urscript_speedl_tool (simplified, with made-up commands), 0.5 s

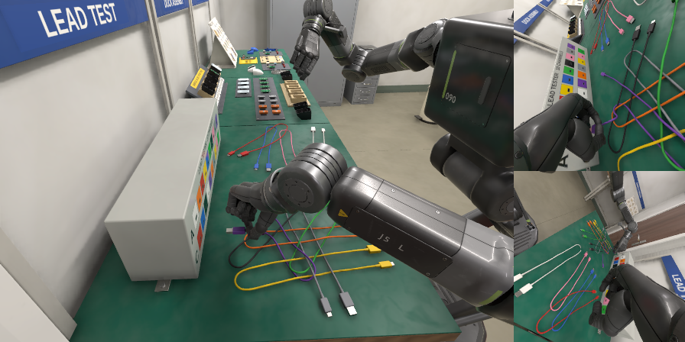R 127 239 866, -41 91 -2, 4 0 -100, 10, tips 18 29 106, 17 64 108, 6 44 74, -10 40 66, -21 39 60. L -28 384 357, -38 92 -13, 32 0 -95, 0, tips 17 -42 107, 19 -53 107, 7 -45 63, -10 -43 56, -22 -42 51. Base. Camera 431, -1 56 83, 100 2 0

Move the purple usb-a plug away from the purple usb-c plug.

right: speedl(in_tool([0.000, 0.000, 0.000, 0.00, 0.00, 0.00]), a=5)
right: rq_move(228)
right: set_thumb([0.000, 0.000, 0.000])
right: set_index([0.000, 0.000, 0.000])
right: set_middle([0.000, 0.000, 0.000])
right: set_ring([0.000, 0.000, 0.000])
right: set_little([0.000, 0.000, 0.000])
left: speedl(in_tool([-0.035, 0.075, 0.029, -0.26, -0.02, -0.57]), a=5)
left: rq_move(255)
left: set_thumb([0.000, 0.000, 0.000])
left: set_index([0.000, 0.000, 0.000])
left: set_middle([0.000, 0.000, 0.000])
left: set_ring([0.000, 0.000, 0.000])
left: set_little([0.000, 0.000, 0.000])
set_base([0.000, 0.000, 0.000])
